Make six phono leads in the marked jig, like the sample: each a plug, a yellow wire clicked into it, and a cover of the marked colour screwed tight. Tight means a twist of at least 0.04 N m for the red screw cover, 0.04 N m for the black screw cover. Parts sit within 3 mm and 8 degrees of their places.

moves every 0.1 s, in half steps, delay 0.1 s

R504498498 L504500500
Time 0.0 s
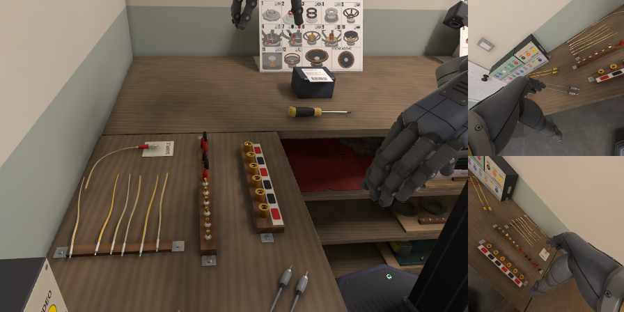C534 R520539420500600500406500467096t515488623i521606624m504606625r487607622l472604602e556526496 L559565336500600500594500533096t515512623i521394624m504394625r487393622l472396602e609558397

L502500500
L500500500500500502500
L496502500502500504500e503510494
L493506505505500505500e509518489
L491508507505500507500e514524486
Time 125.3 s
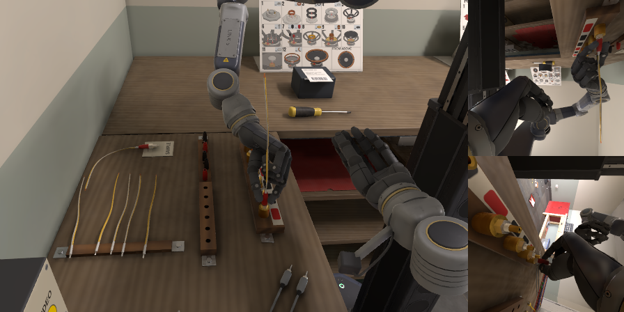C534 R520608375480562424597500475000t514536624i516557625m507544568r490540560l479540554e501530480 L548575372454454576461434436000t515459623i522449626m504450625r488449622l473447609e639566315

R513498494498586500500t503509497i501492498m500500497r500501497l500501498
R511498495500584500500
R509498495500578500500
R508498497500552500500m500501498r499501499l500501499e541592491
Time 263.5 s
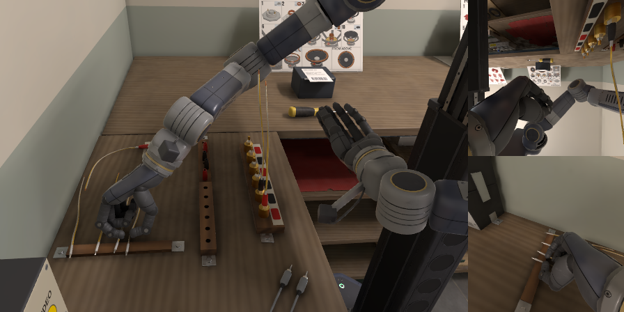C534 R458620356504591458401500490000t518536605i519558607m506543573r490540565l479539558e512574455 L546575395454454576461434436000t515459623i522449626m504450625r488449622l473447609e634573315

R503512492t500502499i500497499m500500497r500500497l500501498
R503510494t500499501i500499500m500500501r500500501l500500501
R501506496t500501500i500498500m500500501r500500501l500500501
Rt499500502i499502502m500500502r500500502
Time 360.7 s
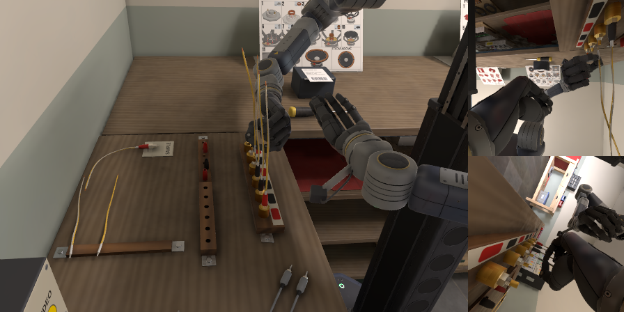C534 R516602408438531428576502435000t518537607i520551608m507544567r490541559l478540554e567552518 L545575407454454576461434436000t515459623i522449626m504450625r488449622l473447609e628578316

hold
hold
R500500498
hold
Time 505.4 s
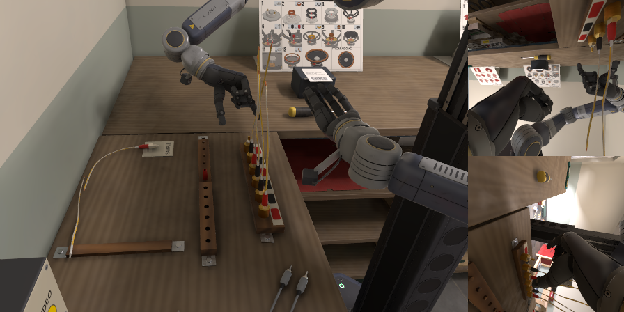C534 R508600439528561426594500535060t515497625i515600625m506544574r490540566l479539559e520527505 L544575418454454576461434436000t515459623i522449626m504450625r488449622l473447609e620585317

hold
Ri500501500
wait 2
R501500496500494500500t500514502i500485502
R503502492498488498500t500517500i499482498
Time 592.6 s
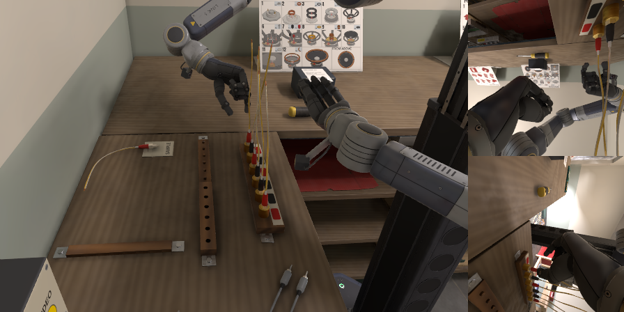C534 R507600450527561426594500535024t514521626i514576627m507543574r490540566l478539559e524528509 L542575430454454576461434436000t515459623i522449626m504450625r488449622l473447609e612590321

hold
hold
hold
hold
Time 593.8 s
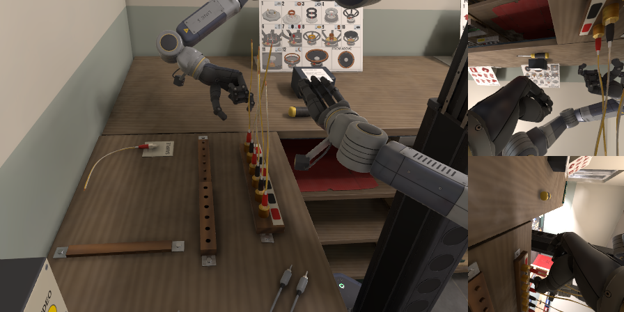C534 R508601447540559430587499549038t516508619i516578611m506543574r490540566l478539559e519530504 L542575430454454576461434436000t515459623i522449626m504450625r488449622l473447609e612590321

R503508477496482499500t501511491i501491499
R503508477496482499500t501511496i501488500
R501508478496482499500t501509498i501495499
R501508478498480498500t501509499i501495499
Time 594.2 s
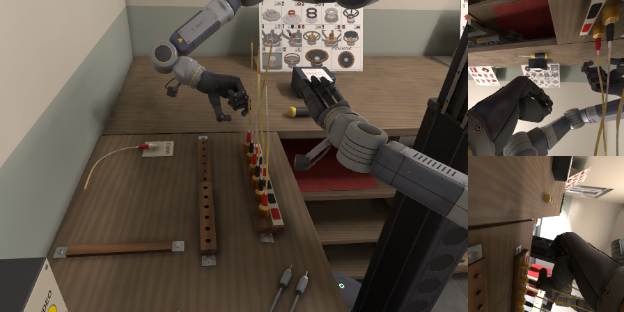C534 R508603443551556434579499561017t517523607i517566608m506543574r490540566l478539559e513533498 L542575430454454576461434436000t515459623i522449626m504450625r488449622l473447609e612589321

R503508477498480496500i500497500
R503508477498482496500i500499500
R503506479498484498500t499497499i500497499r500500499l501500500
R502506484496484499500t500499500i500499500r499500500
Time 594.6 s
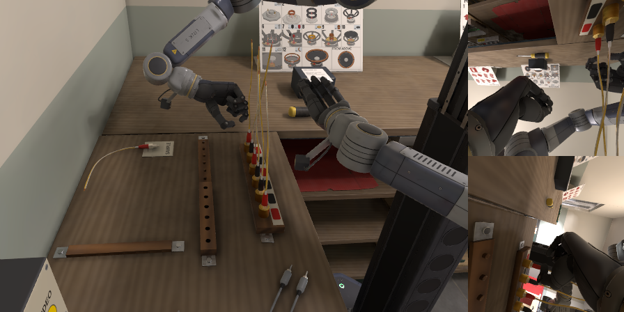C534 R509605438561553441570499572009t518530606i518564608m507543574r490540566l478539559e508536491 L542575430454454576461434436000t515459623i522449626m504450625r488449622l473447609e612589321

R502506486496484499500t500499500i500499500
R502504488498486498500t500503499i500498499m500500498r500500498l500500499
R503502490498486498500t500501500i500500501m500500501r501500500l500500501
R505502491498486500500t500502500i500498500m499500500r500500499l500500499
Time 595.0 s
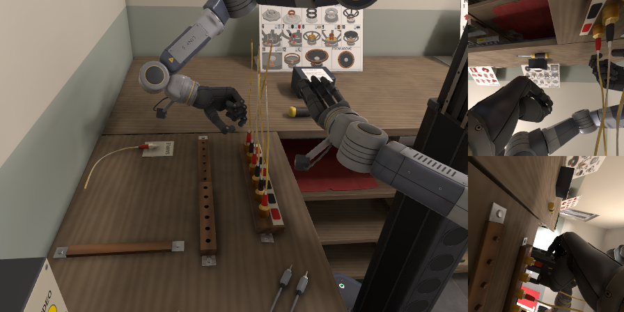C534 R509606436569551448561500579008t517530606i518562607m507543573r490540565l479539559e504537485 L542575430454454576461434436000t515459623i522449626m504450625r488449622l473447609e612589321

R509502491500486500500i500501501m500500501r500500501l500500501
R511504489500486500500
R513506488500488500500i500501500
R515504488500488500500
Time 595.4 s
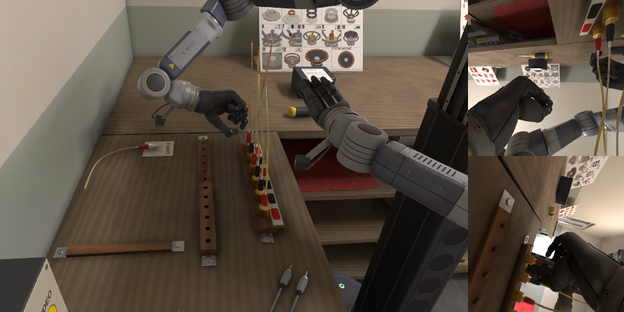C534 R511607434574550455552500585007t517531606i518562608m507543574r490540566l478539560e502538480 L542575430454454576461434436000t515459623i522449626m504450625r488449622l473447609e612589321

R519504488500486500500
R521504489500488502500t500500501e492498483
R519504490500490502500e494498487
R515502492500494500500e495500489
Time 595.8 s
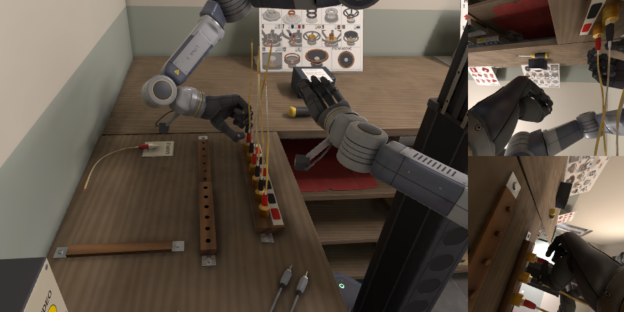C534 R515608432578550462544500590007t517531606i518563608m507543574r490540566l478539560e501538477 L542575430454454576461434436000t515459623i522449626m504450625r488449622l473447609e612589321

R513502492500496500500
R509500495
hold
hold
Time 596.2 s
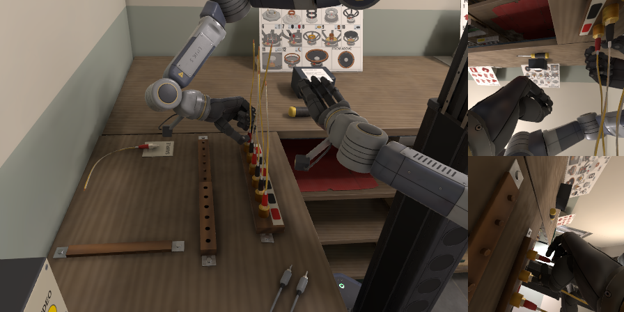C534 R517609430579550464541500591007t517531607i518563608m507543574r490540566l478539560e500538475 L542575429454454576461434436000t515459623i522449626m504450625r488449622l473447609e612589321

hold
hold
hold
R502498502
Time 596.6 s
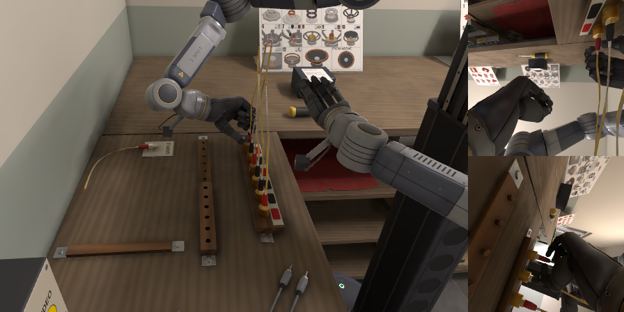C534 R517609430579550464541500591007t517531607i518563608m507543574r490540566l478539560e500538475 L542575430454454576461434436000t515459623i522449626m504450625r488449622l473447609e612589321

hold
hold
hold
hold
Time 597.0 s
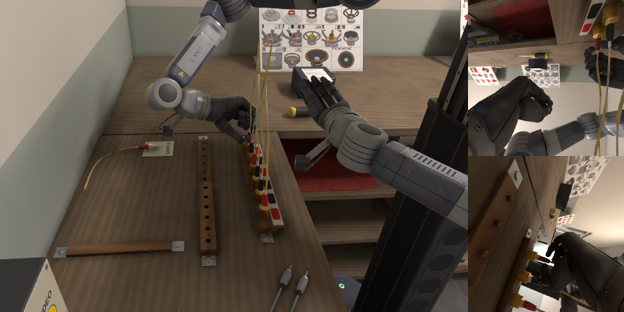C534 R517609431579550464541500591007t517531607i518563608m507543574r490540566l478539560e500538476 L542575430454454576461434436000t515459623i522449626m504450625r488449622l473447609e612589321

Rt500505500i500495500
R502498500
Ri500495500
Ri500495500
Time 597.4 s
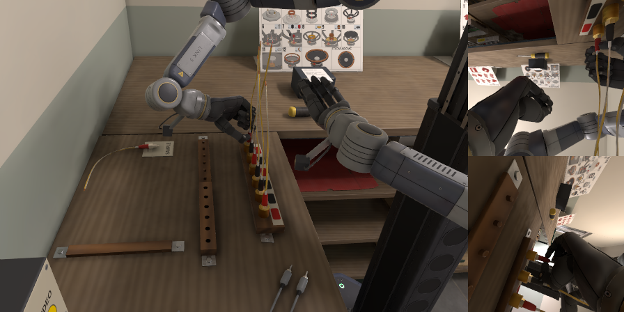C534 R517609431579550464541500591001t517535607i518559608m507543574r490540566l478539560e500538476 L542575430454454576461434436000t515459623i522449626m504450625r488449622l473447609e612589321

Rt500499499i500498499
Rt501506495i502492495m500500498r500501498l500500498
Rt502514491i503486490m500500497r500500497l501500497
Rt503519488i504482488m500500497r500500497
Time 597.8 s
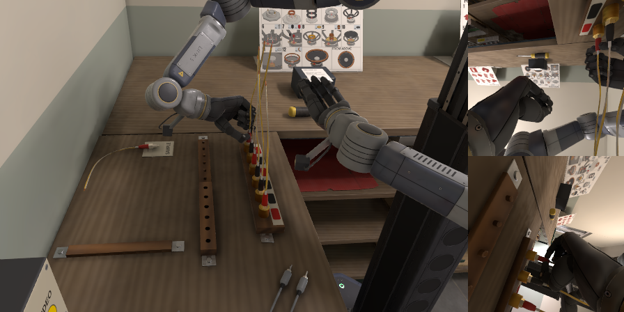C534 R517609431579550464541500591000t518535606i519556607m507543573r490540565l478539559e500538476 L542575430454454576461434436000t515459623i522449626m504450625r488449622l473447609e612589321

Rm500500497r500500497l501501497
R502500500m500500497r500500497
R502502500500510500500m500500497r500500497l500500498
R502502502500540500500m500500497r500500497l500500498
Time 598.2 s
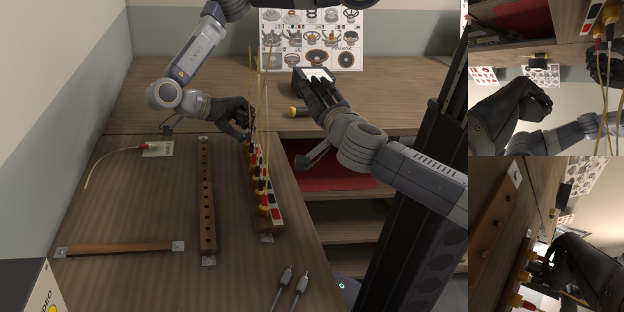C534 R517609431578550464542500591000t518536606i519556608m507543569r490540561l479540555e500538476 L542575429454454576461434436000t515459623i522449626m504450625r488449622l473447609e612589321

R502502502500570500500
R504504501500582500500m500500497r500501497l500501498
R502502502500584500500
R502502500500584500500
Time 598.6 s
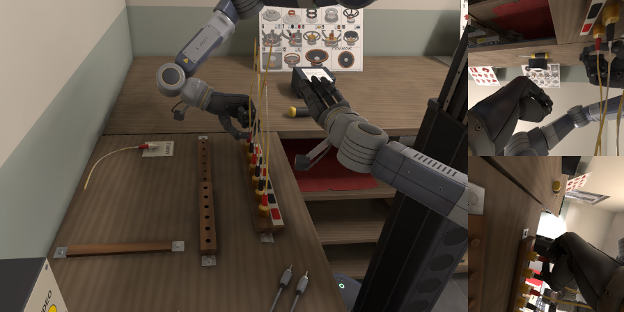C534 R516609430551550430581500559000t516536606i519555607m507543565r490541558l479540553e509540492 L542575430454454576461434436000t515459623i522449626m504450625r488449622l473447609e612589321

R502502500500584502500t504519488i504483489m500501498r499501499l500501499
R500502500498586502500
R500500500498576500500
R498500500500544500500t505519487m500501500r500502499l500500499
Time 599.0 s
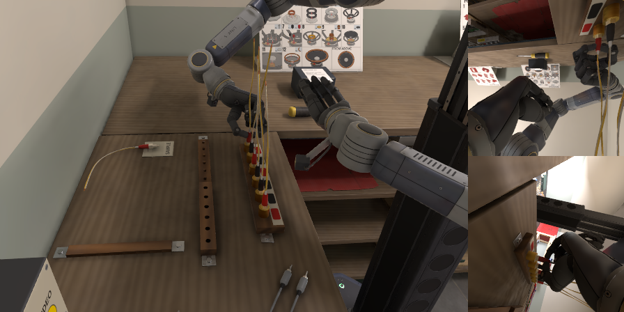C534 R515609429501550413600500501000t515535606i519555607m507544563r490542557l478542552e532542512 L542575430454454576461434436000t515459623i522449626m504450625r488449622l473447609e612589321

hold
hold
hold
hold
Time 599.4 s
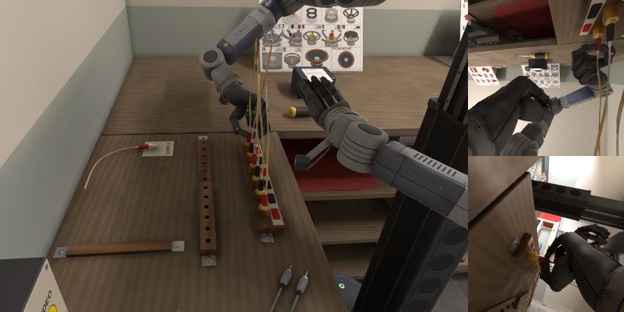C534 R514609429492550414599500490000t516536606i519555607m507545563r490543556l478542551e541542516 L542575430454454576461434436000t515459623i522449626m504450625r488449622l473447609e612590321

R498500500t503511494i502490495
R498498500500494502500t500501500i500499500
R498498500500454502500t500499500i500501500
R496500500500412500500t500497500i500503500
R496500497500394500500t500496500i499504499
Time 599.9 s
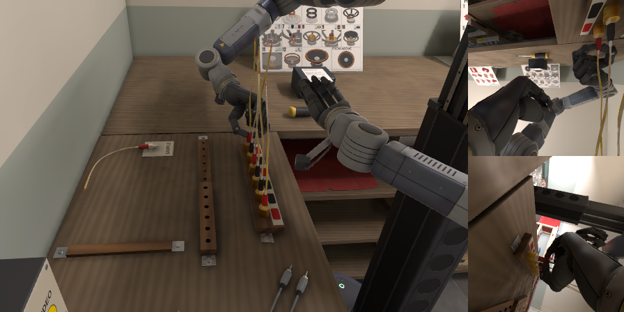C534 R515609430504550414600500504001t516534607i519556608m507545563r490543556l478542551e534542513 L543575430454454576461434436000t515459623i522449626m504450625r488449622l473447609e612589321

R497498494500390500500t500496500i499505500m500499502r500499502l500499501e365486370
R501496494502388500500t501499500m500499506r500498503l500499504
R503496496502396502500r500498506l501498506e414482364
R504498498500436500500m500500506r500499504e453484411
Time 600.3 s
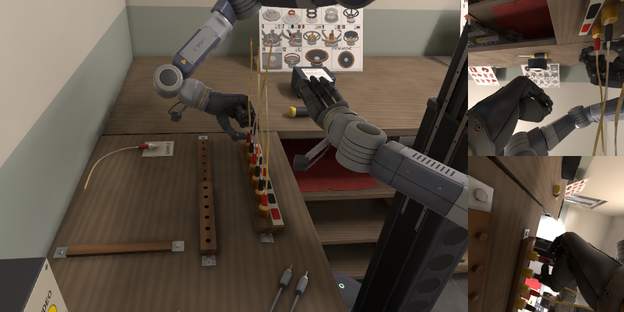C534 R516609430566550444565500576007t516531607i518562608m507544566r490542558l478541552e506539486 L542575430454454576461434436000t515459623i522449626m504450625r488449622l473447609e612589321

R502498500500478500500t501500500m499500505l501500502
R502500502m499500504r500500502l500500502
hold
Rm500500502r500500502
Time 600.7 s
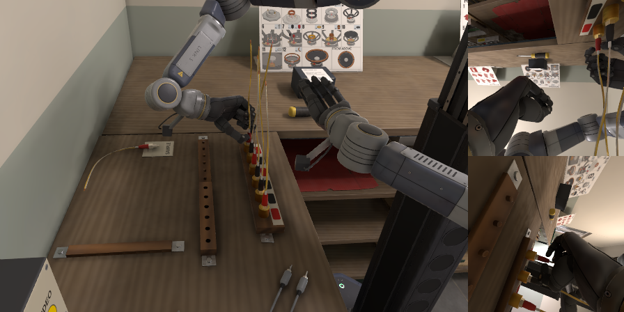C534 R517609431579550465541500591007t517531607i518563608m506544572r490541562l478540557e500537475 L542575429454454576461434436000t515459623i522449626m504450625r488449622l473447609e612589321

Rr500500502l501500502
Rr500500502
R504500498
Rr500499501
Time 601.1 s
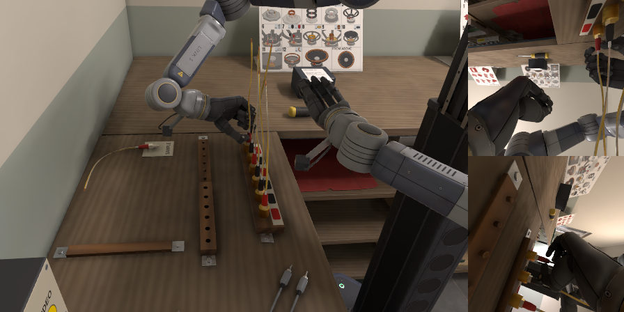C534 R517609431579550464541500591007t517531607i518563608m506543574r490541565l479539559e500537475 L542575429454454576461434436000t515459623i522449626m504450625r488449622l473447609e612589321

hold
hold
hold
R502498500t500505500i501495500
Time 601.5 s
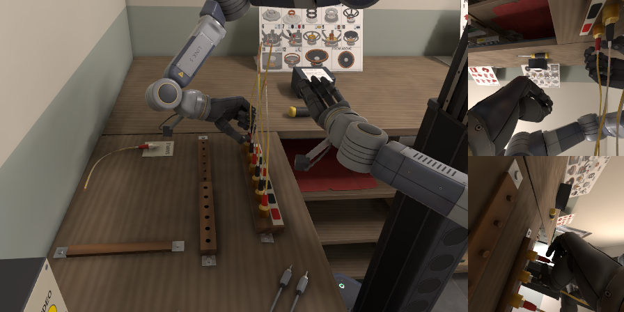C534 R517609431579550464541500591007t517531607i518563608m506543574r490540566l479539560e500537475 L542575430454454576461434436000t515459623i522449626m504450625r488449622l473447609e612589321

hold
Ri501495500
Ri500495500
Rt500502498i500495498m500500499
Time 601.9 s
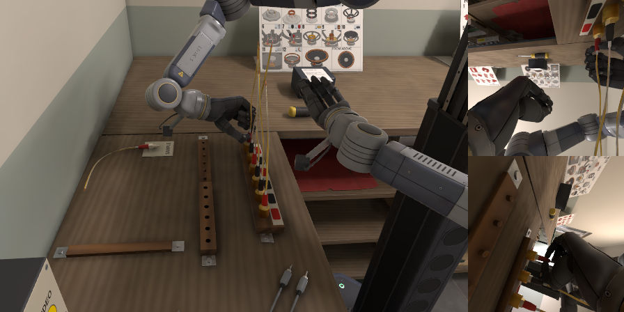C534 R517609431579550464541500591001t517535607i519558608m506544574r490540566l479539560e500537475 L542575430454454576461434436000t515459623i522449626m504450625r488449622l473447609e612589321

Rt501509494i502489493m500500497r500500497l500500498
Rt503516489i504484488m500500497
Rt503517489i504484488m500500497r500500497l501500497
Rt503518489i504482488m500500497r500500497
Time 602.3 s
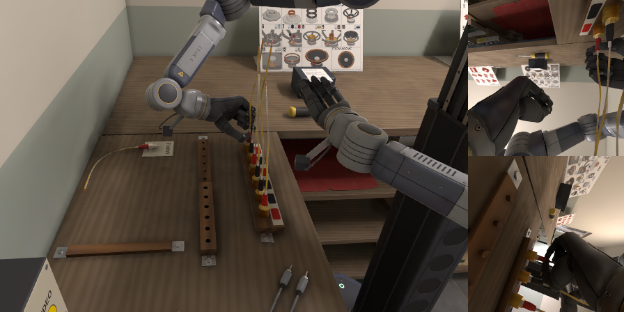C534 R517609431579550464541500591000t518536606i519556607m506544572r490540564l479539558e500537475 L542575430454454576461434436000t515459623i522449626m504450625r488449622l473447609e612589321

R502500500m500500497l501501498
R502502500500510500500t502513493i503486492m500500497r500500497l500500498
R502502500500540500500t501509495i502490494m500500497l500500498
R504504501500570502500t501510495i502489494m500500497r500501497l500500498
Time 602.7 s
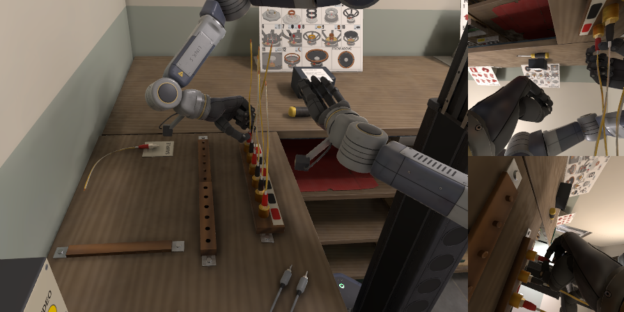C534 R517609431578550462544500590000t518536606i519556608m506544568r490540561l479540555e500537476 L542575429454454576461434436000t515459623i522449626m504450625r488449622l473447609e612589321

R504502501500582502500t502512493i503487492m500500497l500501498
R502502502498584500500t503514492i503486492m500500497r500501498l500501498
R502502500498584500500t503517489i503484490m500501498l500501498
R502502498500584500500t504519488i504483489r499501499e604504592
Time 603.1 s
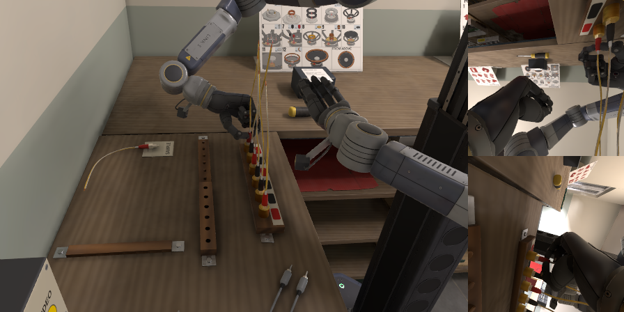C534 R516609430545550426585500553000t516536606i519555607m506544564r490541558l479540553e513539497 L542575430454454576461434436000t515459623i522449626m504450625r488449622l473447609e612589321

R502502498500584500500l500501499
R500500498500574500500t505519487r500501499
R500500500500544500500t505519487r500501499
R498500500
